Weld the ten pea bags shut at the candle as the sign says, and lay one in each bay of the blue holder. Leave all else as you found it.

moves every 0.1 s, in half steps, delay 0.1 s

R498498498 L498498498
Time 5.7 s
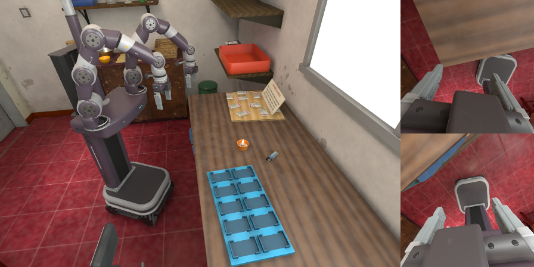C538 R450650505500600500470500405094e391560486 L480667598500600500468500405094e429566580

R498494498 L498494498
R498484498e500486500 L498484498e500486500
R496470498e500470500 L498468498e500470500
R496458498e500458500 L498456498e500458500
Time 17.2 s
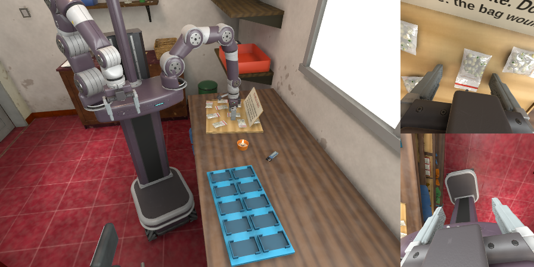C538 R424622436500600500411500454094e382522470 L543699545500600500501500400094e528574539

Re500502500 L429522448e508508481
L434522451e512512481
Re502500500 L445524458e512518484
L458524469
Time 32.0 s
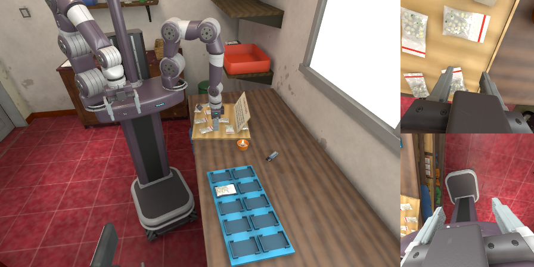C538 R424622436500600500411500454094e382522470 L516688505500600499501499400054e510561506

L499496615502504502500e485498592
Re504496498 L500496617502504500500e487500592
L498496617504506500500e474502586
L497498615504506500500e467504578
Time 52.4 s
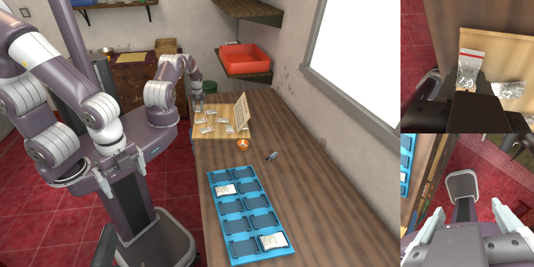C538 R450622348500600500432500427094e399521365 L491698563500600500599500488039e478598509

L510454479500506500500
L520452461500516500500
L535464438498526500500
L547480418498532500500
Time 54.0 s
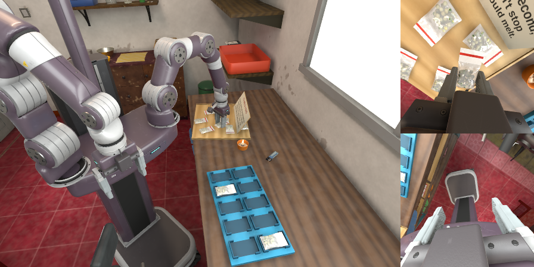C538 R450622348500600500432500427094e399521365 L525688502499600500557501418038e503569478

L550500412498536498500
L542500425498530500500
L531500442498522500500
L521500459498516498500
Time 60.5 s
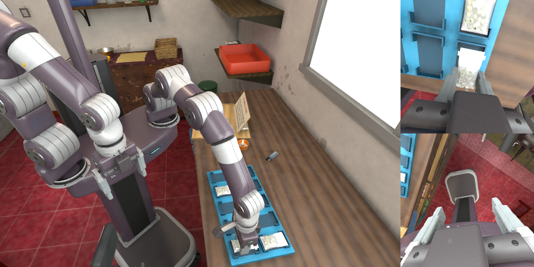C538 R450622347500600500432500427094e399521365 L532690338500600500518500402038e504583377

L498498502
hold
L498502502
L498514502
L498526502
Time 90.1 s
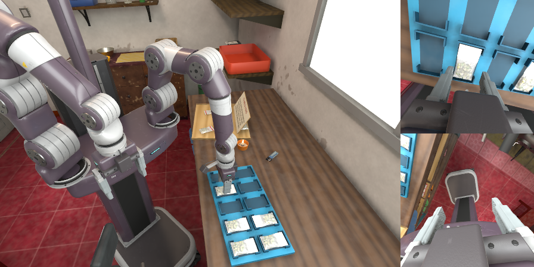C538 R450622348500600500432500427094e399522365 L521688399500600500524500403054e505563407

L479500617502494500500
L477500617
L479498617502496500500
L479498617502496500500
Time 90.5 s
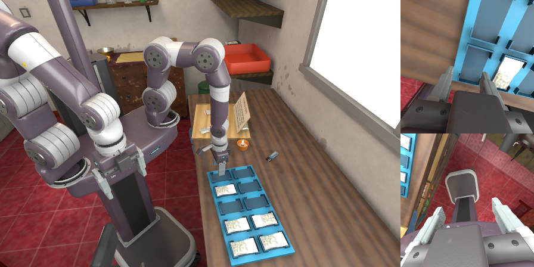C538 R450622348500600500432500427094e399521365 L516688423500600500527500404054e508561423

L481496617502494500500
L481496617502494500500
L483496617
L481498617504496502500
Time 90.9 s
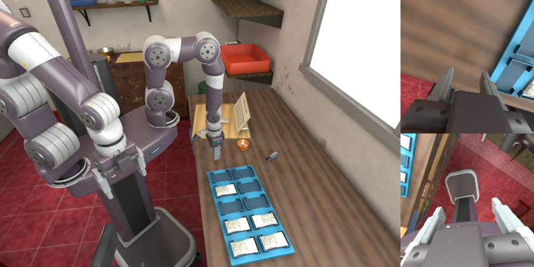C538 R450622348500600500432500427094e399521365 L512688447501600499530499405054e506561443

L481498617504494502500
L482496619
L479496617502496502500
L482496619502496502500
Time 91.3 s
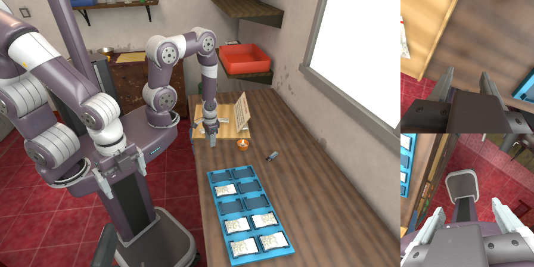C538 R450622348500600500432500427094e399521365 L508688470500600499533499406054e502561463

L482496619504494502500
L481498617
L483502597502496500500
L488506574502496500500
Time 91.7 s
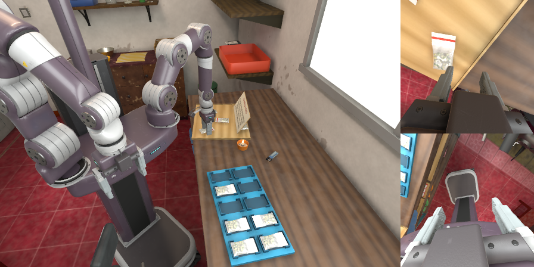C538 R450622348500600500432500427094e399521365 L504688494500600500536500407054e499561484

L493510561
L493514547
L496518533
hold
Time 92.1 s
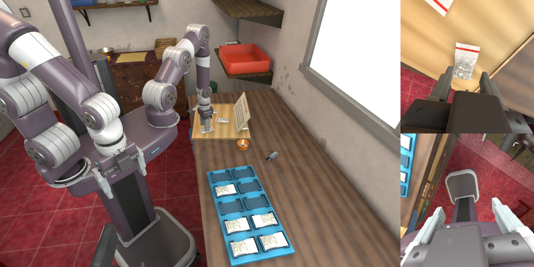C538 R450622348500600500432500427094e399521365 L502692504500600500538500407054e497564495

hold
hold
L500498500
hold
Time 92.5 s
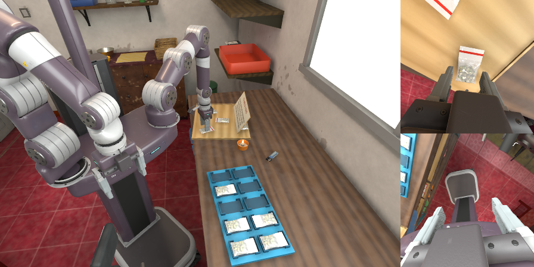C538 R450622348500600500432500427094e399521365 L502692506500600501538501407054e497566497

hold
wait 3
L500498496
hold
hold
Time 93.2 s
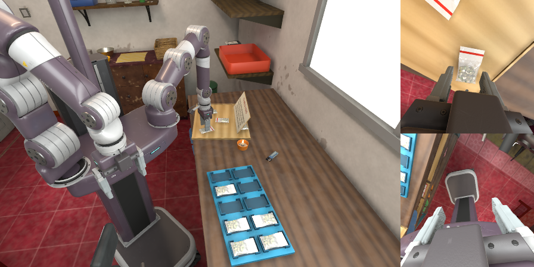C538 R450622348500600500432500427094e399521365 L502692506500600501538501407054e497566497

L498508496500498500500
L497518494
L497524494
L498524496
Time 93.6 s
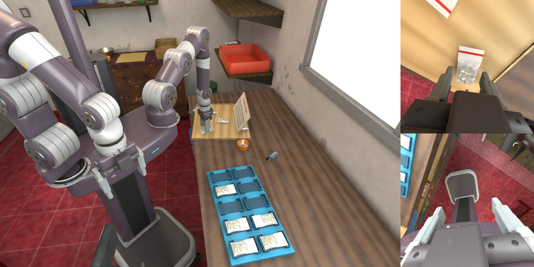C538 R450622348500600500432500427094e399521365 L502694505500600500538500408054e498568497

L498514496
hold
L500498500
L500498500500500500481
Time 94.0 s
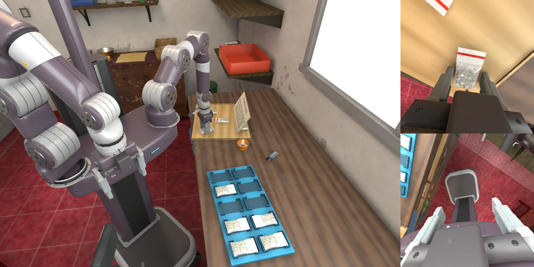C538 R450622348500600500432500427094e399521365 L502698505500600501538500408054e497571496

hold
hold
hold
L500496498500500500492
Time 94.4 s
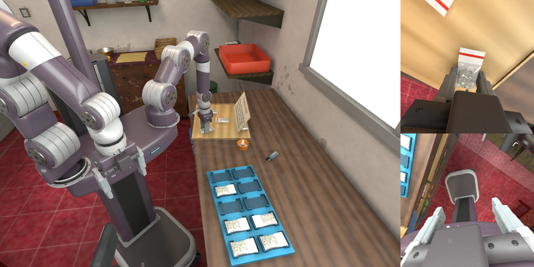C538 R450622348500600500432500427094e399521365 L502698505500600500538500408040e497571497

L500482498
L502468498
L509462491500500500505
L516466482
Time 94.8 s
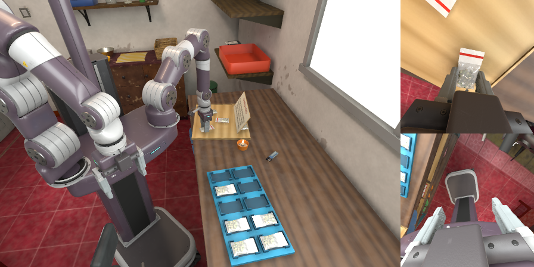C538 R450622348500600500432500427094e399521365 L502694506500600501538501408038e497568496

L527470475498502500500
L548478460496504500500
L566486446496506500500
L575494439498508498500
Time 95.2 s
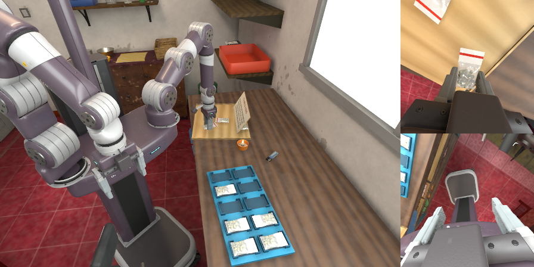C538 R450622348500600500432500427094e399521365 L508688501499600501537501407038e503562491

L575500437498508498500
L577502437500506498500
L576500441500506498500
L568500448500506498500
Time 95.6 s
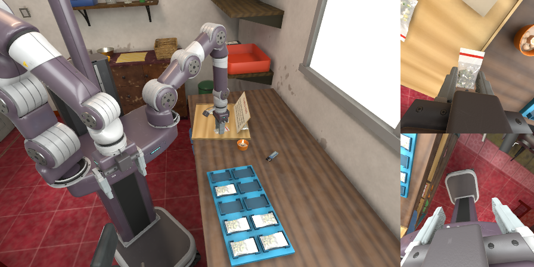C538 R450622348500600500432500427094e399521365 L524688489499600500533500405038e515562480

L557500457
L543500469500504500500
L528500479
L513500488
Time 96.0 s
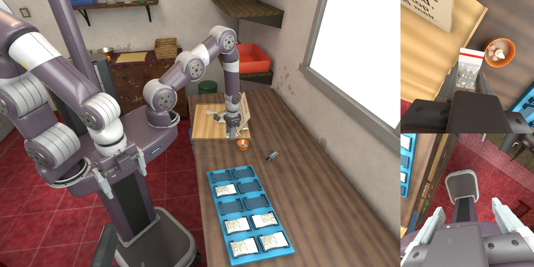C538 R450622348500600500432500427094e399521365 L537688480499600500529500404038e522563471

hold
hold
hold
hold
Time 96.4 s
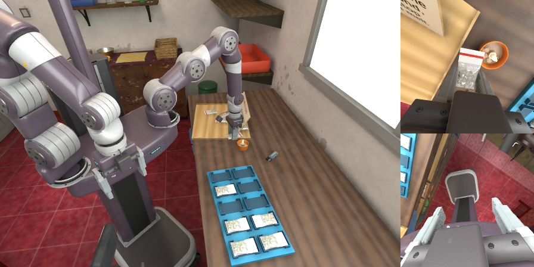C538 R450622348500600500432500427094e399521365 L538688479499600500529500404038e523563470

hold
L496498500
hold
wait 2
L504498485500502498500
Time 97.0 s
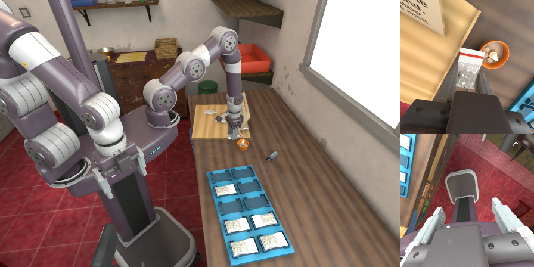C538 R450622348500600500432500427094e399521365 L538688479499600500529500404038e523563470

L509500471
L510500467500502498500
L507498471
L505498475
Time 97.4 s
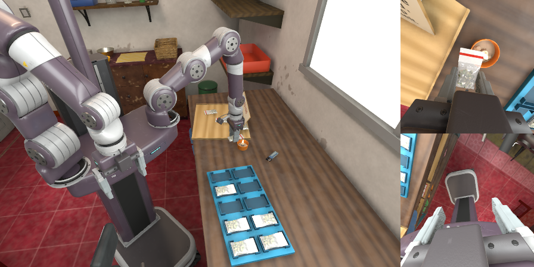C538 R450622348500600500432500427094e399521365 L540688474500600500528500404038e525563467

L505498477
L505498477
L505498477
L505498475
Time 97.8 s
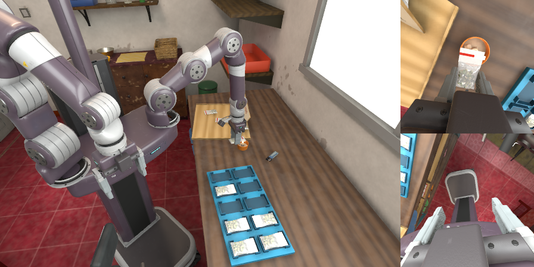C538 R450622348500600500432500427094e399521365 L541688469500600500528500404038e526563463

L505498475
L505498475
L505498477
L505498477
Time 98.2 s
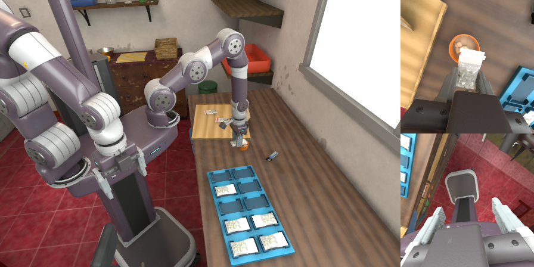C538 R450622348500600500432500427094e399521365 L543688464500600500528500404038e528563459

L507496475
L506496467
L507496457
L505496435500502500500
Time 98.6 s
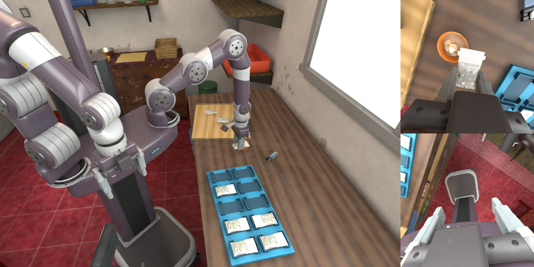C538 R450622348500600500432500427094e399521365 L544688458500600500528500404038e529562455

L498496416498504500500
L490498398498504500500
L483498391500504500500
L481496387500504500500
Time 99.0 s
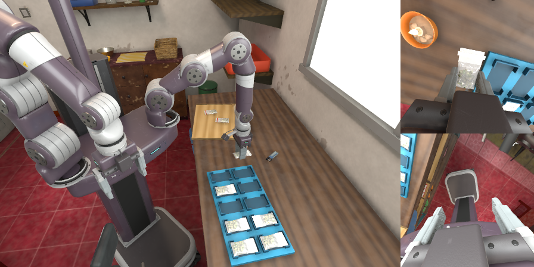C538 R450622348500600500432500427094e399521365 L543688440500600500526500403038e531562442

L477496386500504500500
L475496386498504500500
L473494388498504500500
L471492389498504500500
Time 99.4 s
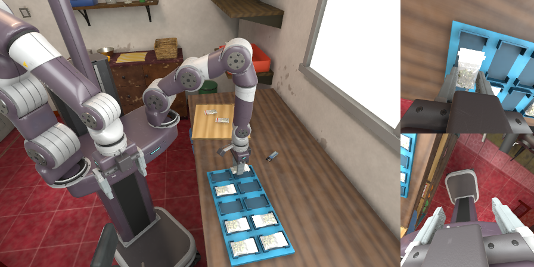C538 R450622348500600500432500427094e399521365 L538689417500600500523500403038e530562421

L469494389498504500500
L467494387498504500500
L467496389498504500500
L468498401500504500500
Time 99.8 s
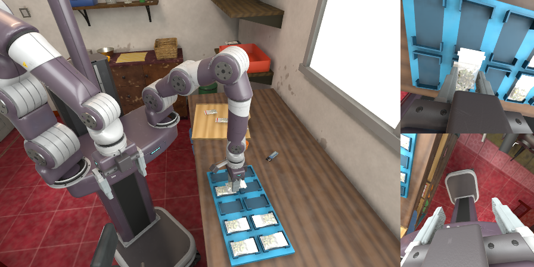C538 R450622348500600500432500427094e399521365 L530688395501600500520500402038e523562401

L474500416
L482504436500502500500
L489508457502502500500
L493506479
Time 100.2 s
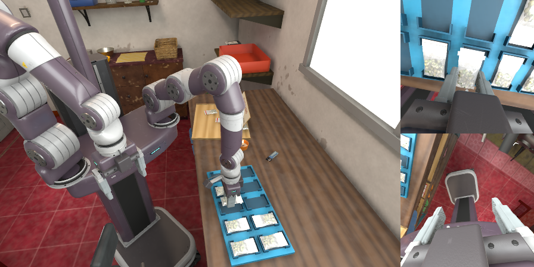C538 R450622347500600500432500427094e399521365 L525690379500600499518499402038e516563389

hold
L498498500
hold
hold
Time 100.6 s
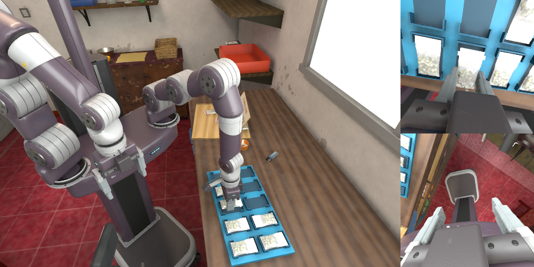C538 R450622348500600500432500427094e399521365 L524690377500600500518500402038e514564386

hold
hold
L500498502
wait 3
L498512502
L498526502
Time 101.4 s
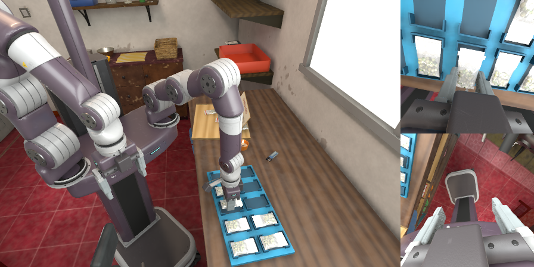C538 R450622348500600500432500427094e399521365 L525691377501600500518500402038e514564386

L498530502
L498524500500500500516
L498512500
hold
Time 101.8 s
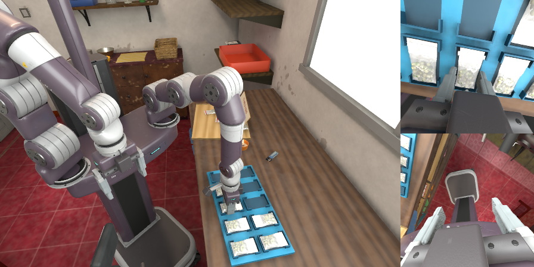C538 R450622348500600500432500427094e399521365 L524696377500600500518500402054e516569385

hold
L498494502
L498480500
L498466504
L497460527
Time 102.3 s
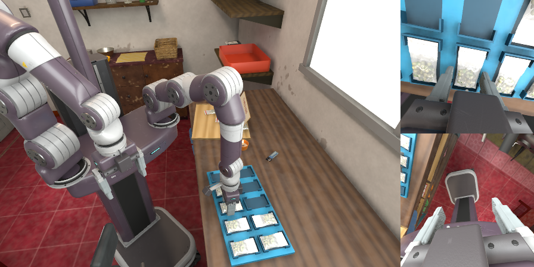C538 R450622348500600500432500427094e399521365 L524695377500600500518500402054e516569385

L496462553
L496476583
L494490603500500502500
L491498616
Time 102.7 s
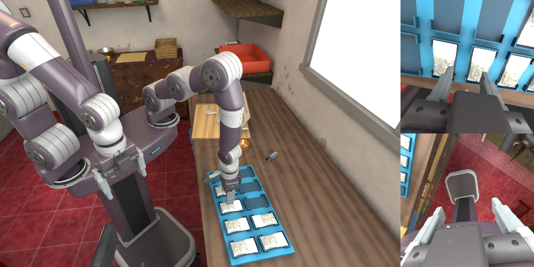C538 R450622348500600500432500427094e399521365 L524688387500600500518499402054e517561392

L492498620
L492498620
L490500620
Re500498500 L490500620e522504616
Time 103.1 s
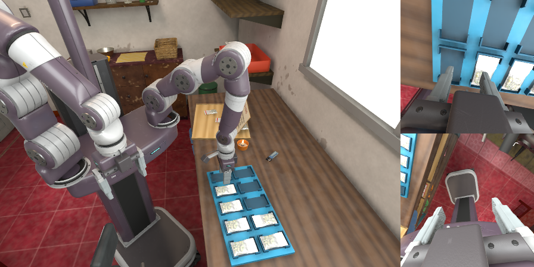C538 R450622348500600500432500427094e399521365 L522688411499600499518499402054e526561411

L490500620502502500500e508502624
L490498622e499502631
L492498620e491502630
L492498620e478500625
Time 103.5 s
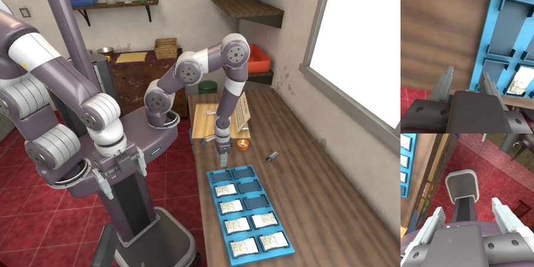C538 R450622348500600500432500427094e399522365 L521688436499600498516499401054e529561437

L492500620
L492500620
L490498618
L492498620
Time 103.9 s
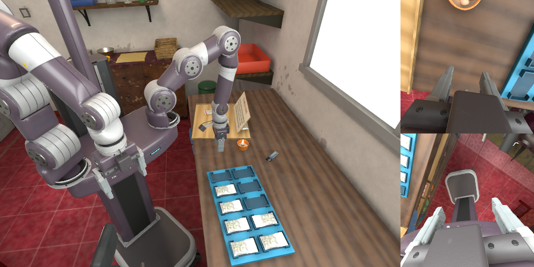C538 R450622348500600500432500427094e398522365 L519688461499600498516499401054e523561463

L492498620
L494500620
L494500618502502500500
L494498620
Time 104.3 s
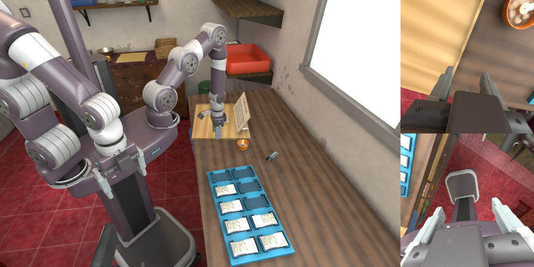C538 R450622348500600500432500427094e398522365 L517688485499600499516499401054e512561481

L492496622
L490496620
L492498620
L492498622502500500500
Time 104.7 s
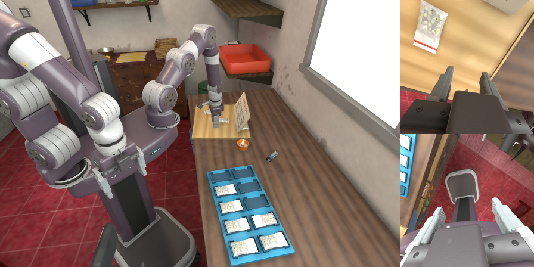C538 R450622348500600500432500427094e398522365 L516688510500600499516499401054e503564492

L492498620
L492498620
L492500618
L492506606
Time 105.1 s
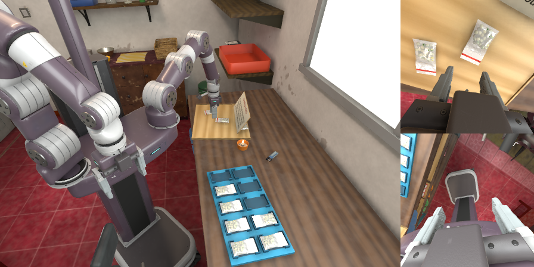C538 R450622348500600500432500427094e398522365 L515688535500600499515499401054e496573501

L494512587
L497518563
L498520538
L500514518
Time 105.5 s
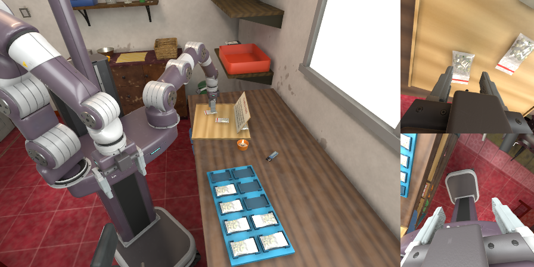C538 R450622348500600500432500427094e398522365 L513691553500600499516499401054e493586507

hold
L502498498502502500500
hold
hold
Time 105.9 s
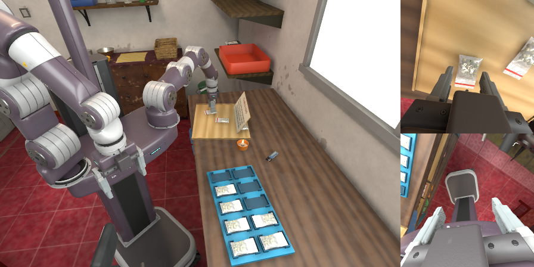C538 R450622348500600500432500427094e398522365 L513693556500600500515500401054e493590508

hold
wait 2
L500498496
hold
hold
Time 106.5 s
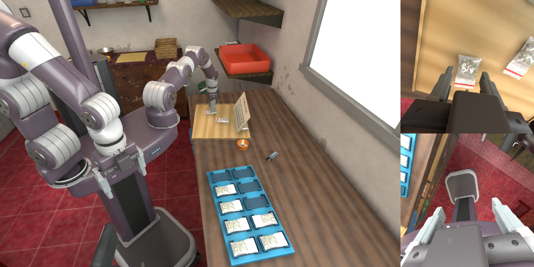C538 R450622348500600500432500427094e398522365 L513693556500600500515500401054e493589508

hold
Re510488497 L500508496
L499520494500498500500
L500526496
L500524498
